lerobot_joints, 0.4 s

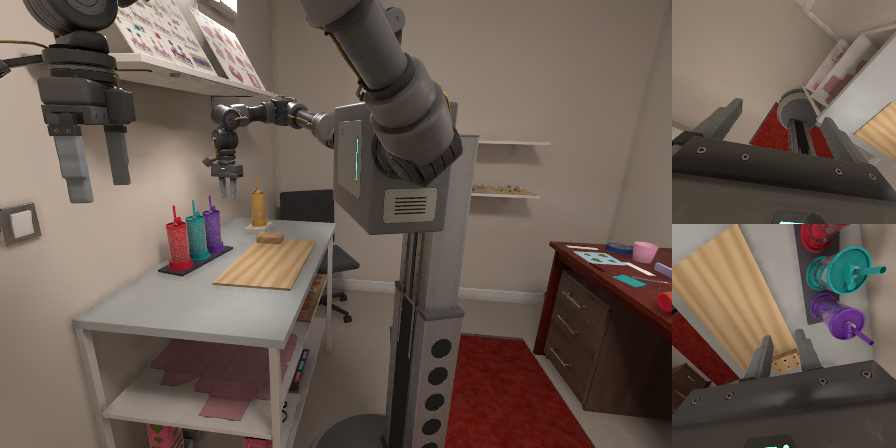R joints 122 63 -126 100 -80 12 65, 467 -509 1111, 0 0 -100, 85 -52 0, 32. L joints 138 29 -131 88 -78 41 139, 547 319 1300, 0 0 -100, 0 -100 0, 110. Torso joints 857. Base. Camera 350 805 1380, -22 -93 -28, -98 22 2
{"right_j1.pos": 121.9, "right_j2.pos": 63.5, "right_j3.pos": -126.3, "right_j4.pos": 100.0, "right_j5.pos": -80.4, "right_j6.pos": 11.9, "right_j7.pos": 64.6, "right_grip.pos": 29, "left_j1.pos": 138.0, "left_j2.pos": 28.5, "left_j3.pos": -131.4, "left_j4.pos": 88.2, "left_j5.pos": -78.1, "left_j6.pos": 41.2, "left_j7.pos": 138.6, "left_grip.pos": 100, "t1.pos": 856.5, "forward.pos": 0.0, "left.pos": 0.0, "turn_left.pos": 0.0}

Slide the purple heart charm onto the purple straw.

{"right_j1.pos": 123.5, "right_j2.pos": 64.1, "right_j3.pos": -127.7, "right_j4.pos": 101.1, "right_j5.pos": -80.6, "right_j6.pos": 12.4, "right_j7.pos": 64.7, "right_grip.pos": 29, "left_j1.pos": 138.0, "left_j2.pos": 28.4, "left_j3.pos": -131.3, "left_j4.pos": 88.2, "left_j5.pos": -78.2, "left_j6.pos": 41.3, "left_j7.pos": 138.6, "left_grip.pos": 100, "t1.pos": 855.7, "forward.pos": -0.1, "left.pos": 0.0, "turn_left.pos": 0.0}
